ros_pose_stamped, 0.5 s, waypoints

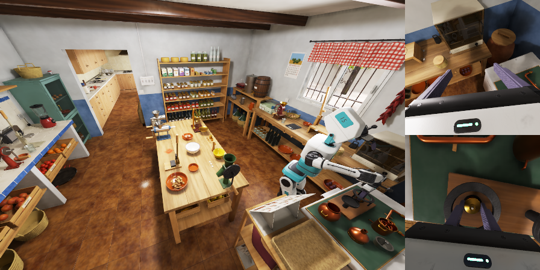R 460 26 59, 8 -3 -100, -26 -97 0, 48. L 267 293 428, 35 61 -71, 86 -50 0, 128. Base. Camera 174 -1532 1172, -67 50 -55, 59 81 1
right_pose: {position: {x: 0.4596, y: 0.0258, z: 0.0592}, orientation: {x: 0.991, y: -0.130, z: 0.042, w: 0.008}}
right_gripper: {position: 0.0478}
left_pose: {position: {x: 0.2672, y: 0.2931, z: 0.4284}, orientation: {x: -0.801, y: -0.461, z: -0.332, w: 0.192}}
left_gripper: {position: 0.1280}
base: {forward: 0.0000, left: 0.0000, turn_left: 0.000}

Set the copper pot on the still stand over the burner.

right_pose: {position: {x: 0.4597, y: 0.0258, z: 0.0725}, orientation: {x: 0.991, y: -0.130, z: 0.042, w: 0.008}}
right_gripper: {position: 0.0628}
left_pose: {position: {x: 0.2673, y: 0.2931, z: 0.4285}, orientation: {x: -0.801, y: -0.461, z: -0.332, w: 0.192}}
